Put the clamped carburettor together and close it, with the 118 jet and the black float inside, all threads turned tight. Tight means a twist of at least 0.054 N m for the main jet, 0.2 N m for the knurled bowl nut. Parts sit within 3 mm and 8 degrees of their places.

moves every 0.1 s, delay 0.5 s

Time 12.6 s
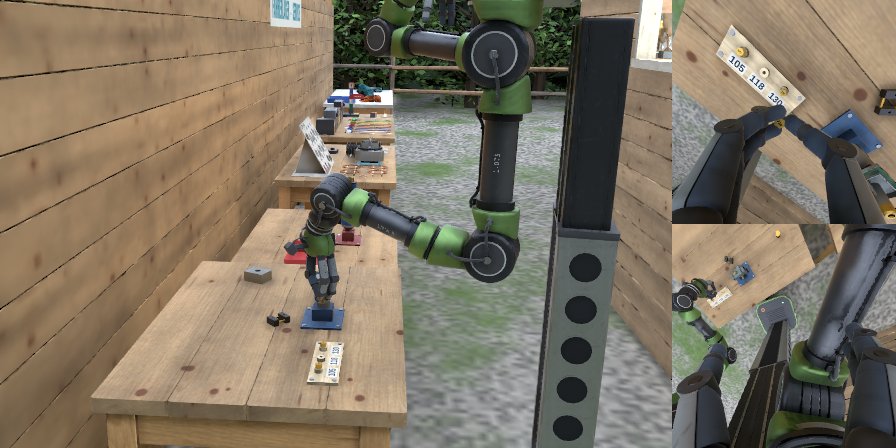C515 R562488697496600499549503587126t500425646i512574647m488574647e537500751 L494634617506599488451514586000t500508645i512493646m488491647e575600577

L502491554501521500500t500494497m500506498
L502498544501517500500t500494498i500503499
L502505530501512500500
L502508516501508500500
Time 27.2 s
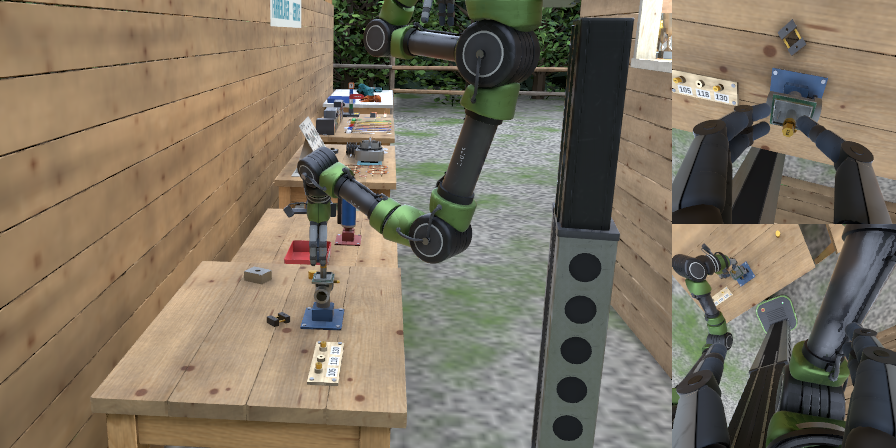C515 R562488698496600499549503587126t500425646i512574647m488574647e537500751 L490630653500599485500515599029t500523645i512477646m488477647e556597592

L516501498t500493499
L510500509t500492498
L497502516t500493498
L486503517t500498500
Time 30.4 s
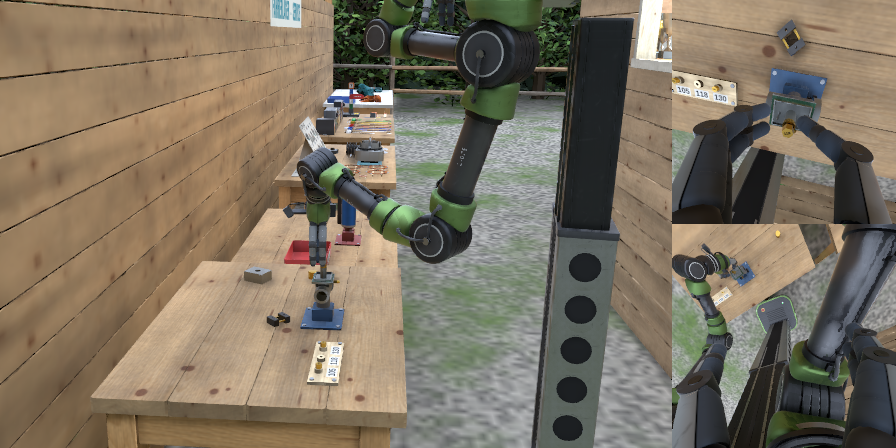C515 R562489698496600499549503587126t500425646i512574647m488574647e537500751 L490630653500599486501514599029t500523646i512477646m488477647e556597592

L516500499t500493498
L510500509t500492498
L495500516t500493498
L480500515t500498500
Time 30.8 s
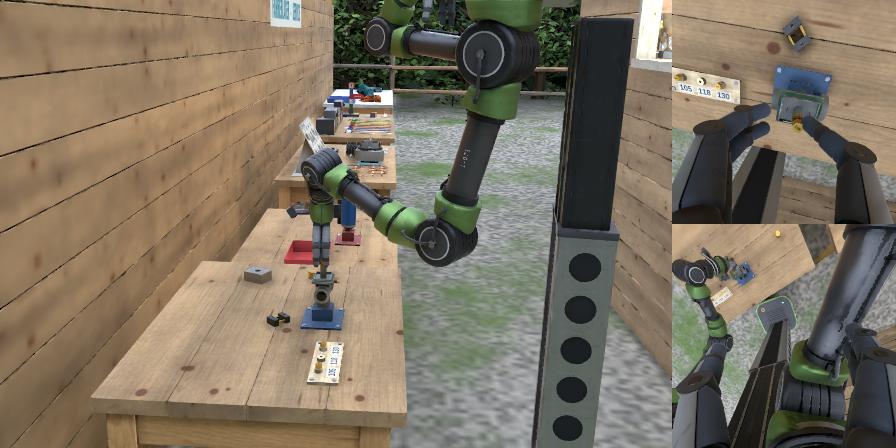C515 R562488697496600499549503587126t500425646i512574647m488574647e537500751 L494630651499599487500513599035t500529647i512477646m488477647e558598590

L473500504t500501501
L476500491t500502501
L491499486
L505499487
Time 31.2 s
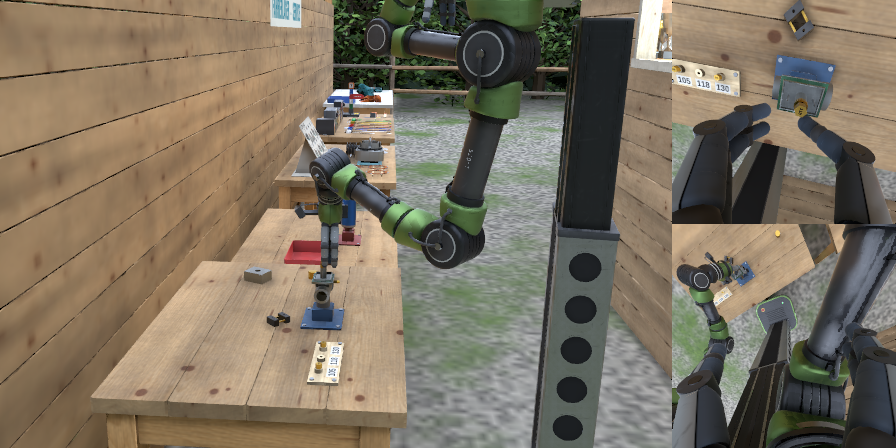C515 R563488697496600499549503587126t500425646i512574647m488574647e537500751 L498630652500599486500514599029t500523645i512477646m488477647e561598588

L516498492
L519499495
L519500493
L518501491
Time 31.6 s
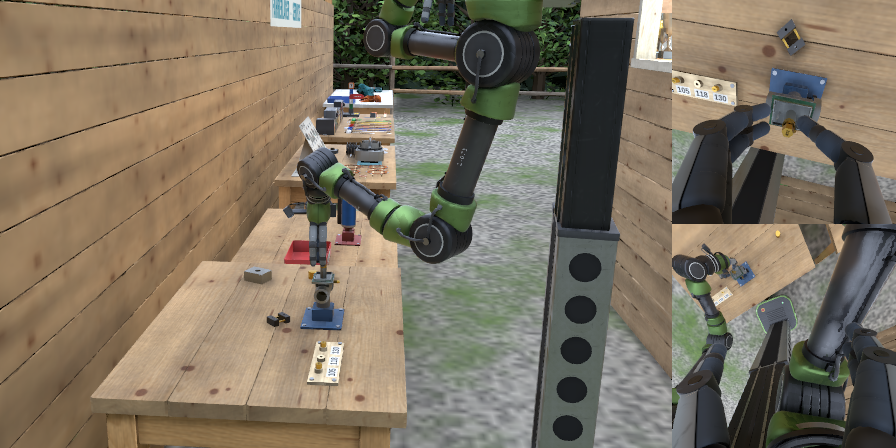C515 R562488697496600499549503587126t500425646i512574647m488574647e537500751 L490630653500599486500514599029t500523646i512477646m488477647e556597592

L515501498t500493498
L509500509t500492498
L495499516t500493498
L480499516t500498500
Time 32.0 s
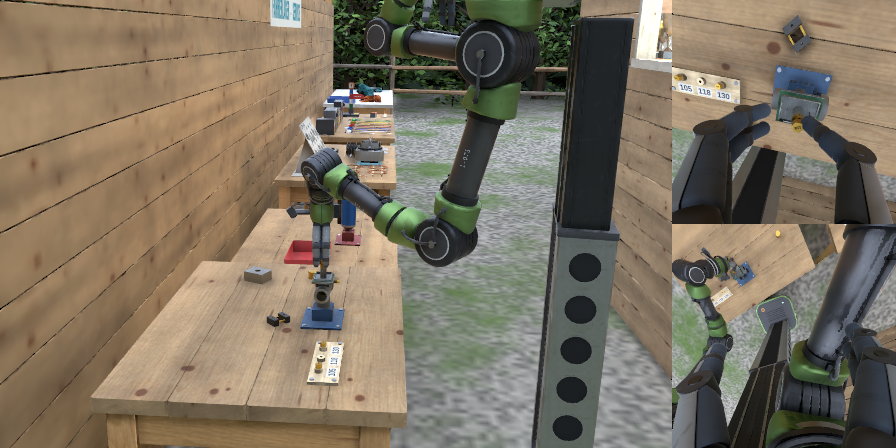C515 R562488697496600499549503587126t500425646i512574647m488574647e537500751 L494630651499599487500513599034t500529647i512477646m488477647e558598590

L474500504t500501500
L477500491t500502501
L491499485
L505499487
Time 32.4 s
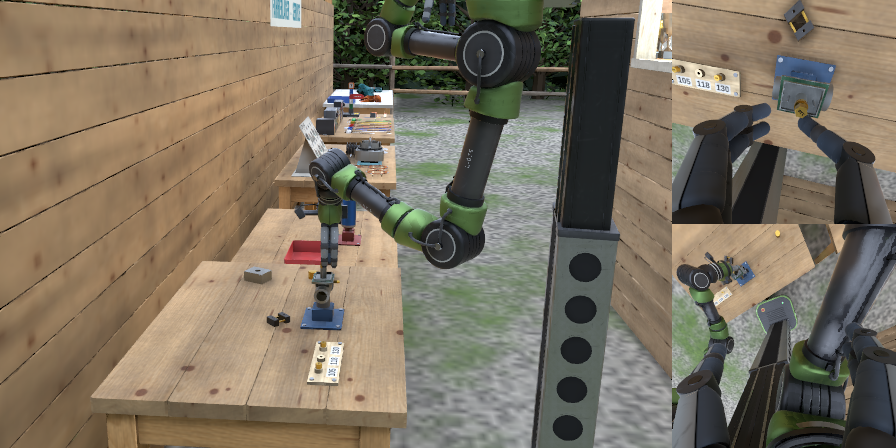C515 R563488697496600499549503587126t500425646i512574647m488574647e537500751 L498630652500599486500514599029t500523645i512477646m488477647e561598588

L515499492
L519499495
L519500494
L519500491
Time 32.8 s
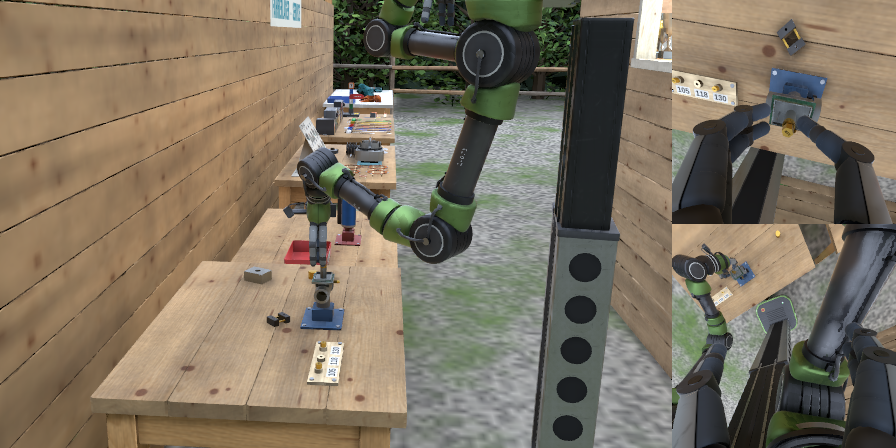C515 R562488697496600499549503587126t500425646i512574647m488574647e537500751 L490630653500599486500514599029t500523645i512477646m488477647e556597592

L516501498t500493498
L510500509t500492498
L494500516t500493498
L479499516t500498500
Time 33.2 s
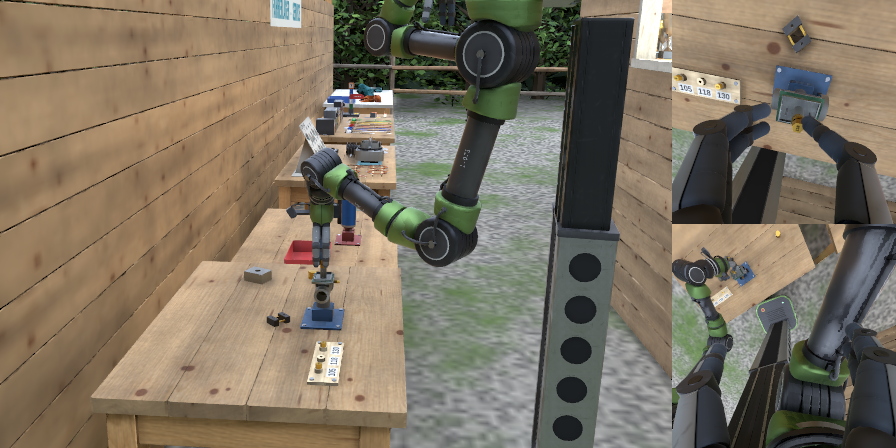C515 R562488697496600499549503587126t500425646i512574647m488574647e537500751 L494630651499599487500513599034t500529647i512477646m488477647e558598590

L473500504t500501501
L477500491t500502501
L491499485
L506499487
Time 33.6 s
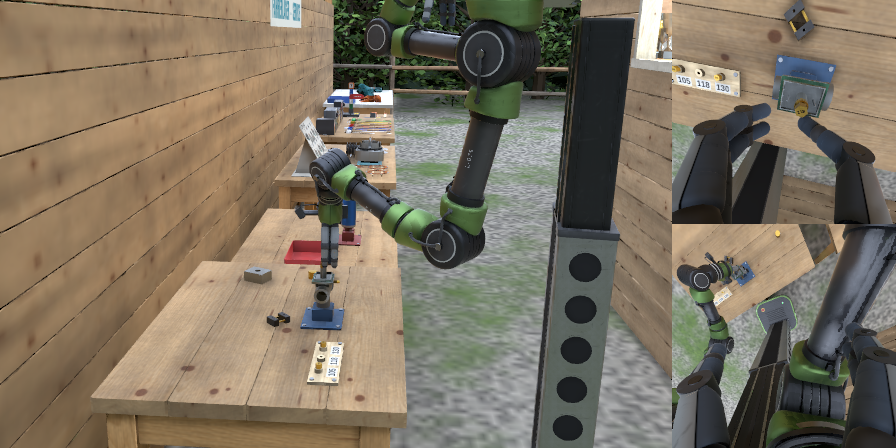C515 R563488697496600499549503587126t500425646i512574647m488574647e537500751 L498630653500599486500514599028t500522645i512477646m488477647e560598589

L515499492
L519499495
L519500494
L519500491t500496499
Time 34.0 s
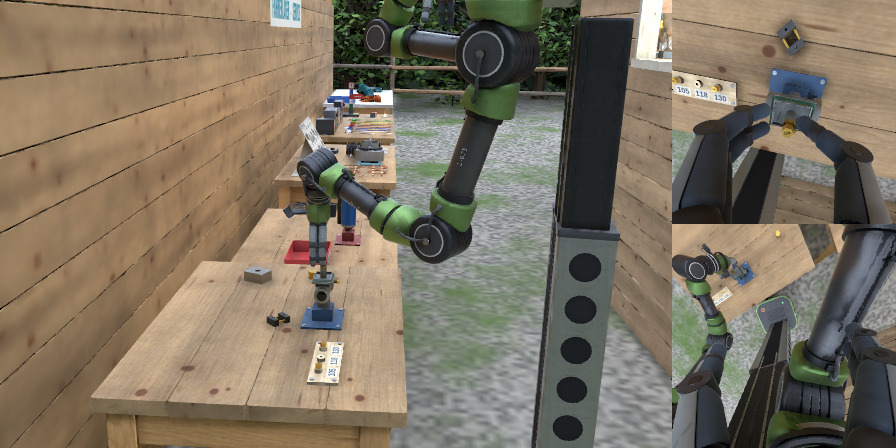C515 R562488698496600499549503587126t500425646i512574647m488574647e537500751 L490630653500599486501514599029t500523646i512477646m488477647e556597592

L516501498t500493498
L510500509t500492498
L497502516t500493498
L486503517t500498500
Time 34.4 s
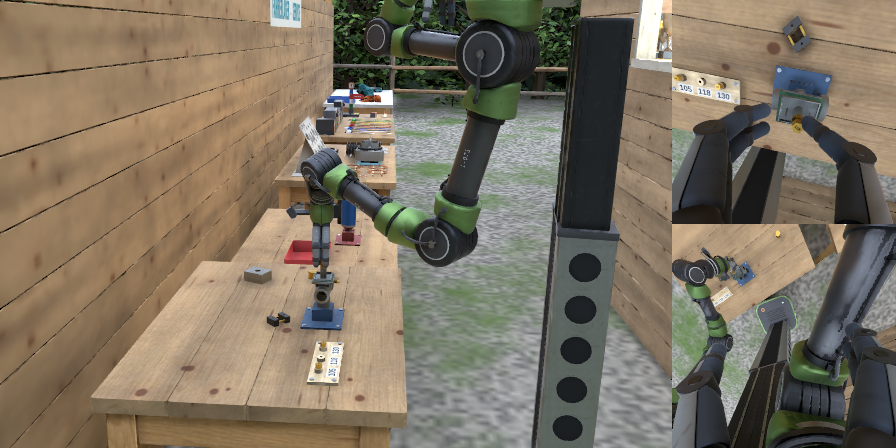C515 R562488697496600499549503587126t500425646i512574647m488574647e537500751 L494630651499599487500513599035t500529647i512477646m488477647e559598589

L485503512t500501501
Lt500502501
hold
Lt500501500
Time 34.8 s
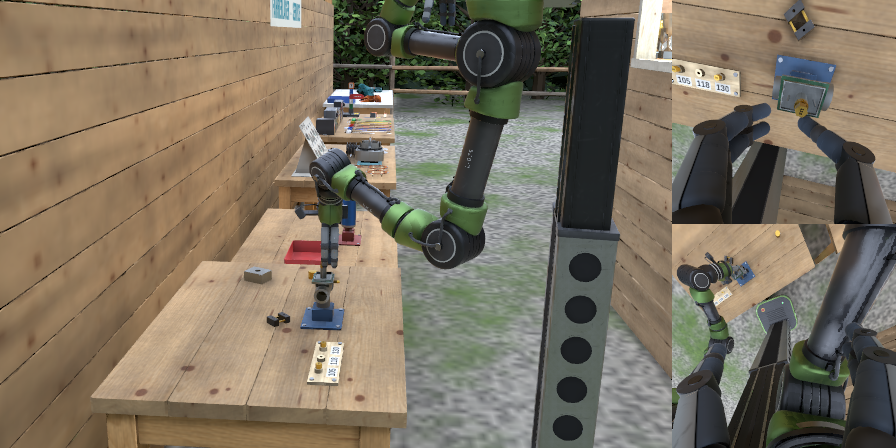C515 R563488697496600499549503587126t500425646i512574647m488574647e537500751 L498630653500599486500514599028t500522645i512477646m488477647e561598589

hold
L501499499
L496499495
L487497487500501500500
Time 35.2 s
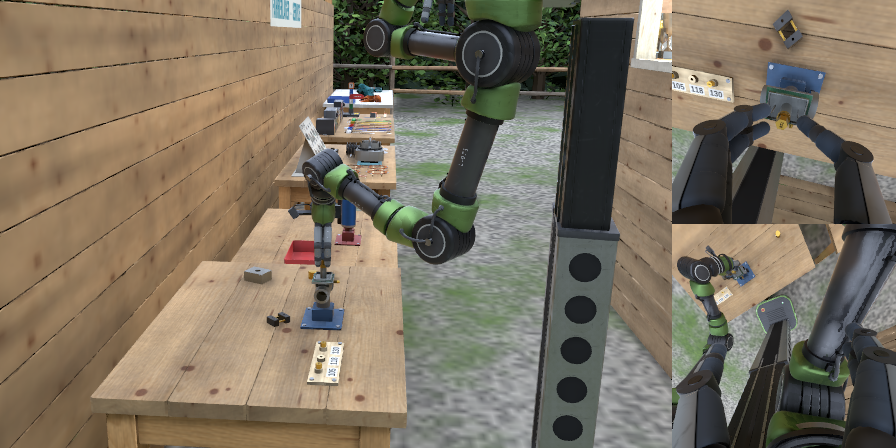C515 R562488697496600499549503587126t500425646i512574647m488574647e537500751 L494631656500599486500514599029t500523646i512477646m488477647e557597592

L487496482
L497496484
L509498490
L517499494
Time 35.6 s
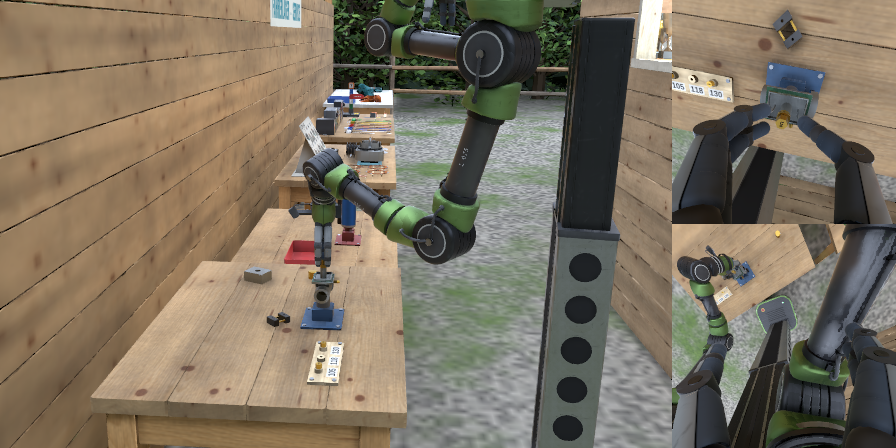C515 R563488697496600499549503587126t500425646i512574647m488574647e537500751 L494631656500599486500514599030t500524646i512477646m488477647e557597592

L519499495
L520500491
L518500494t500494499
L513500504t500492499
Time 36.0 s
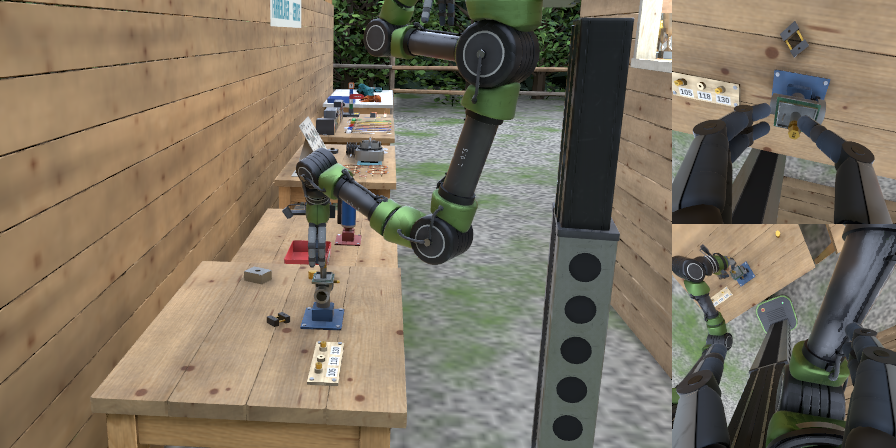C515 R562488697496600499549503587126t500425646i512574647m488574647e537500751 L491630652500599486501514599030t500524646i512477646m488477647e557597591

L502500513t500493498
L486500518t500497499
L476500511t500501500
L474499497
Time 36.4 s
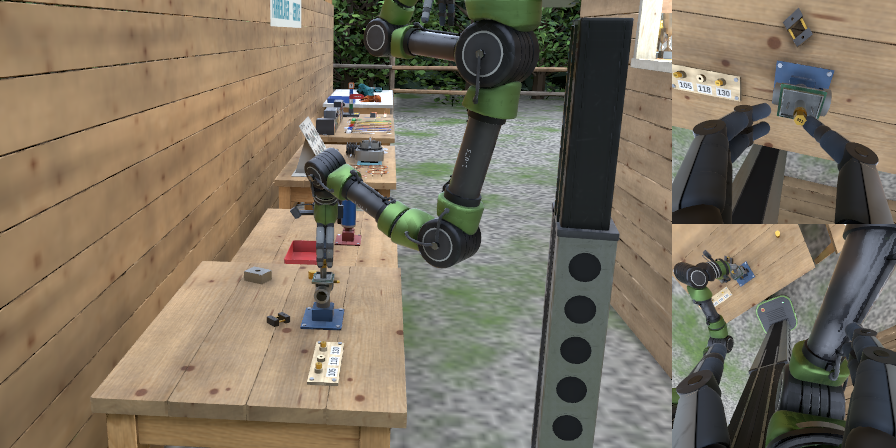C515 R563488698496600499549503587126t500425646i512574647m488574647e537500751 L496630651500599487501513599035t500529646i512477646m488477647e560598589

L483499487
L498499485
L511499489
L518500494
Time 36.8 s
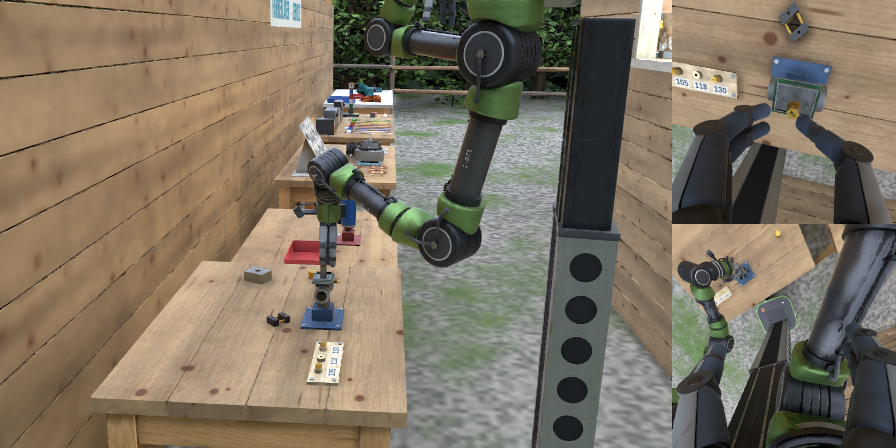C515 R563488697496600499549503587126t500425646i512574647m488574647e537500751 L495630655500599486501514599028t500522645i512477646m488477647e558597591

L519500495500499500500
L520501491
L518501494499497500500t500494499
L514500505499494500500t500493499
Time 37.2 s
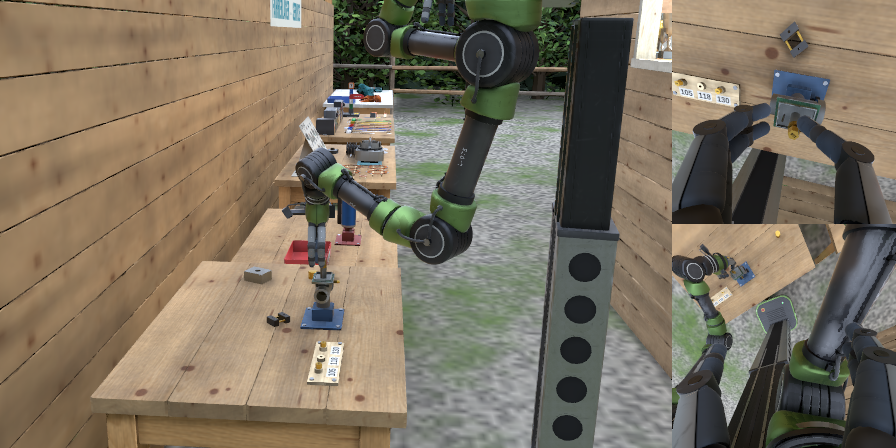C515 R562488697496600499549503587126t500425646i512574647m488574647e537500751 L491630651500599486501514599030t500524645i512477646m488477647e557597591

L502500514500492500500t500492499
L485499517500491500500t500496499
L476500508500491500500t500501500
L475499494500491500500
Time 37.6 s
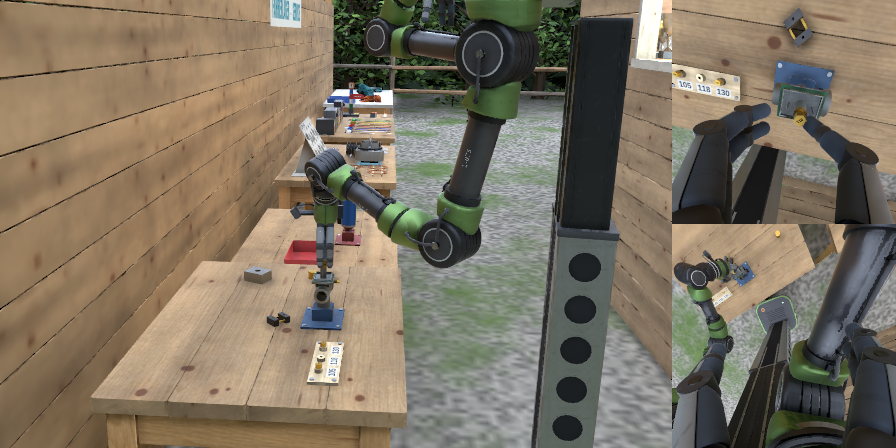C515 R563488698496600499549503587126t500425646i512574647m488574647e537500751 L497630650500599486500514599034t500528646i512477646m488477647e561598588

L486500485500491500500
L501499485501491500500
L513499491501491500500
L519499498500490500500
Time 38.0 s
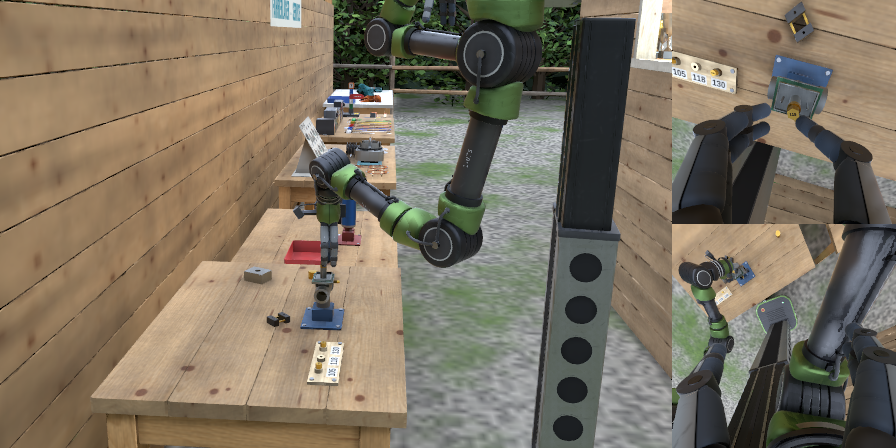C515 R563488697496600499549503587126t500425646i512574647m488574647e537500751 L495630654501599486491514599028t500522645i512477646m488477647e558597591

L521499500500490500500
L522500497499491500500
L519500500500491500500t500494499
L513501509500491500500t500492498
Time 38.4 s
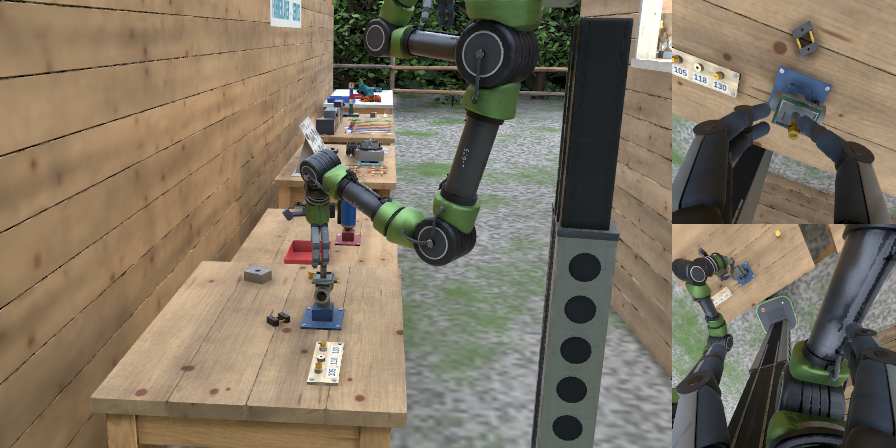C515 R562488697496600499549503587126t500425646i512574647m488574647e537500751 L492630651503599487481514597030t500524645i512477646m488477647e559598589

L500501514500491500500t500491498
L485503513500491500500t500497499
L479503508500492500500t500501500
Lt500502501
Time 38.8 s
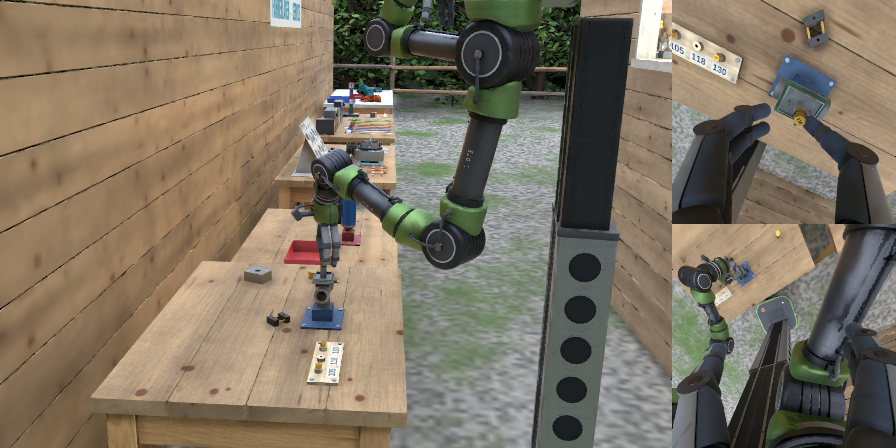C515 R562488698496600499549503587126t500425646i512574647m488574647e537500751 L497630652504599487471514595036t500530647i512477646m488477647e562598588

hold
L499500499
hold
hold
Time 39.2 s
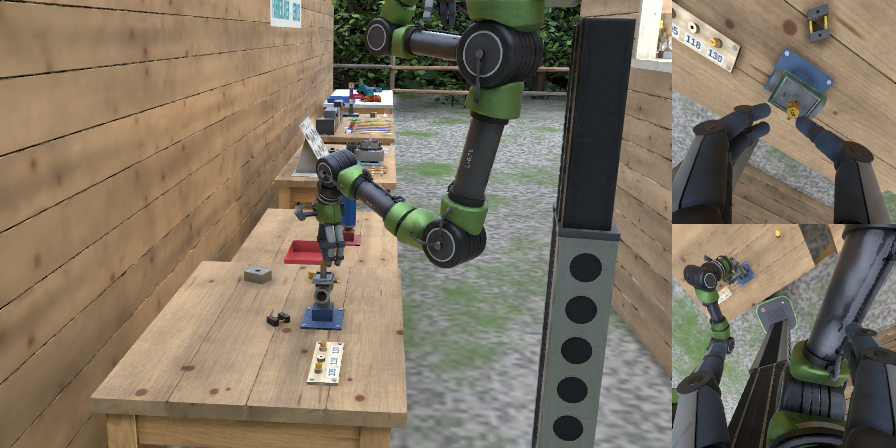C515 R563488697496600499549503587126t500425646i512574647m488574647e537500751 L496631655505599487461514591028t500522645i512477646m488477647e560598590

Lt500496500i500504500m500504500
Lt500495500i500505500m500505500
Lt500495500m500505500
Lt500495500i500505500m500505500
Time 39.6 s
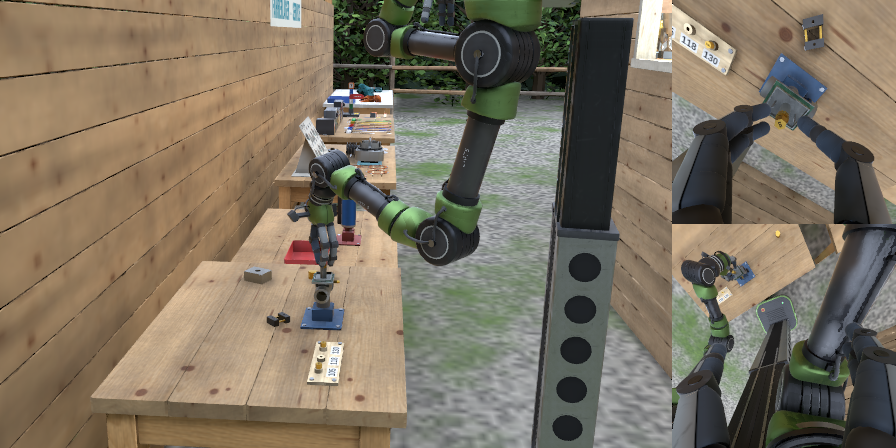C515 R562488697496600499549503587126t500425646i512574647m488574647e537500751 L494631656506599487459514590029t500524646i512477646m488477647e559598591

L501499499t500495500i500505500m500505500
Lt500495500i500505500m500505500
Lt500495500i500505500m500505500
Lt500495500i500505500m500505500
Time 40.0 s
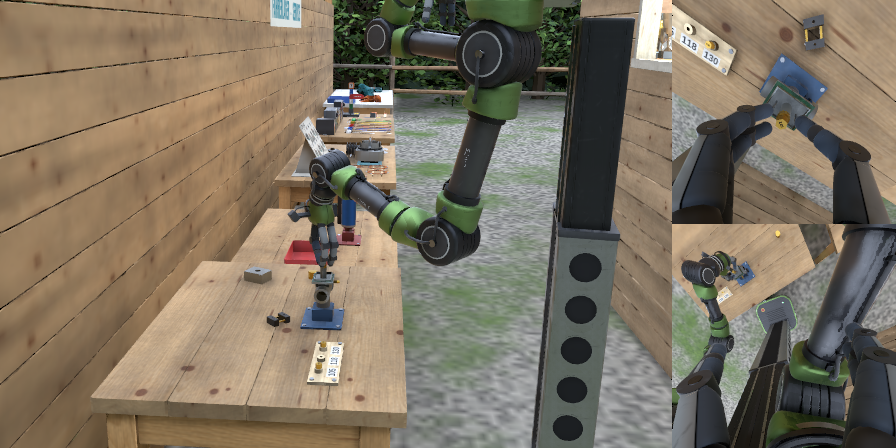C515 R562488697496600499549503587126t500425646i512574647m488574647e537500751 L494631656505599487459514590021t500519646i512481646m488481647e559598591

Lt500495500i500505500m500505500
Lt500499500i500505500m500505500
Li500505500m500501500
Lt500498499i500503500m500502499
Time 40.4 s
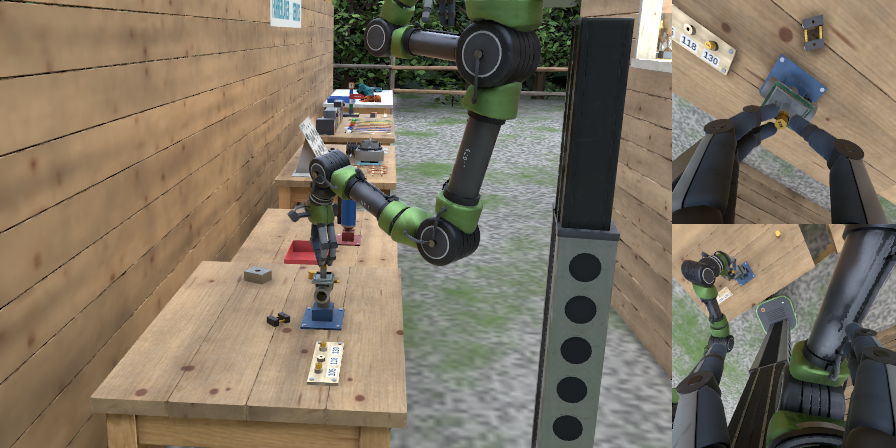C515 R563488697496600499549503587126t500425646i512574647m488574647e537500751 L494631656505599487459514590010t500513646i512487647m488487647e559598591

Lt500492497i500503498m500506497
Lt500487495i500506497m500510496
L501499499500501500500t500488495i500506497
L501499499500506500500
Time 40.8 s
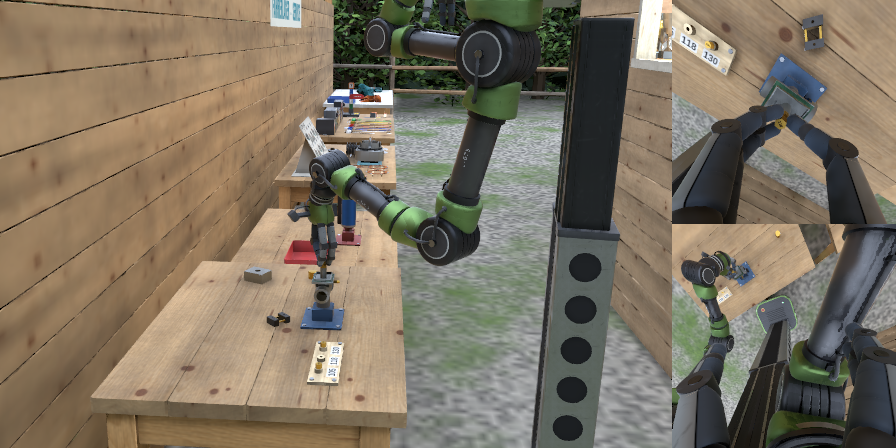C515 R563488697496600499549503587126t500425646i512574647m488574647e537500751 L494631656505599487459514590004t500511646i512491647m488490647e559598591

L501499499500512500500
L501499499500517500500
L502499498500519500500
L502499499500519500500
L502499499500519500500t500489495i500506497
L502499499500519500500t500488494i500508496m500509496
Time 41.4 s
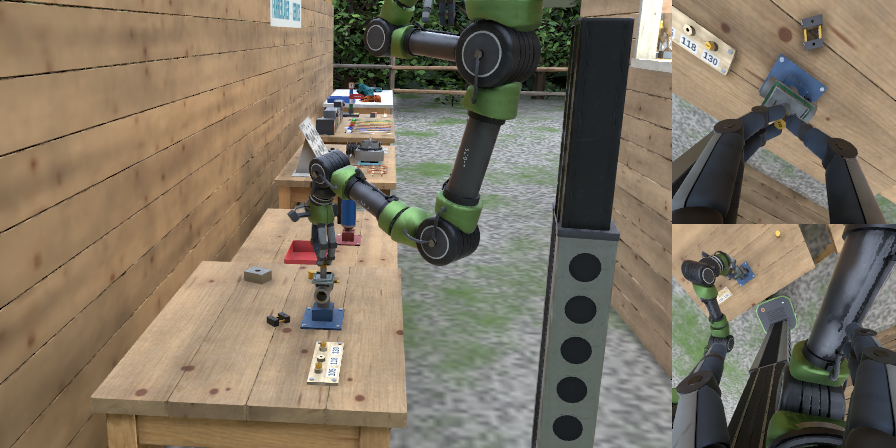C515 R562488697496600499549503587126t500425646i512574647m488574647e537500751 L494631656505599487461514591000t500509645i512493646m488491647e559598591

L501499498500519500500t500486493i500509495m500510495
L501499498501519500500i500510495m500511495
L501499498501520500500i500509496
L501499498500520500500
